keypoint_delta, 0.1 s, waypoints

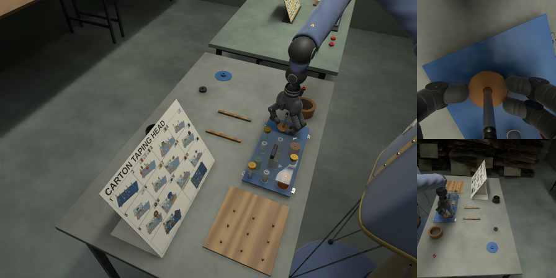R 323 868 896, 1 100 -1, 65 -1 -76, 43, tips 0 -33 159, 15 32 161, -15 32 161. Base. Camera 903, 0 73 69, 100 0 0

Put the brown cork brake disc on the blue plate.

R501513500507499490488500513t500505498i500497499m500496499 B500501500
